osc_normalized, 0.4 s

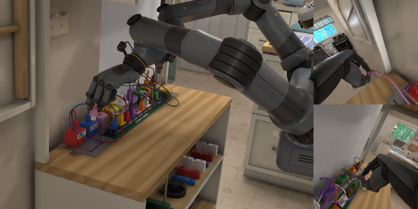R 576 -168 168, 28 -21 -94, 11 -96 25, 1, tips 14 34 123, 24 58 125, 6 45 63, -14 42 56. L 606 295 163, 31 15 -94, -27 -93 -23, 1, tips 15 -34 123, 25 -59 124, 6 -45 64, -13 -42 57. Base. Camera 133 1359 607, 26 -90 -34, -95 -31 8

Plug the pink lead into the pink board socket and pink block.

[0.099, 0.325, -0.102, 0.385, -0.449, -0.415, 1.00, 0.002, -0.011, 0.005, 0.000, 0.000, 0.000, 0.000, 0.000, 0.000, 0.000, 0.000, 0.000, 0.105, 0.060, -0.034, -0.447, -0.389, 0.424, 1.00, 0.000, 0.000, 0.000, 0.000, 0.000, 0.000, 0.000, 0.000, 0.000, 0.000, 0.000, 0.000, 0.000, 0.000, 0.000]
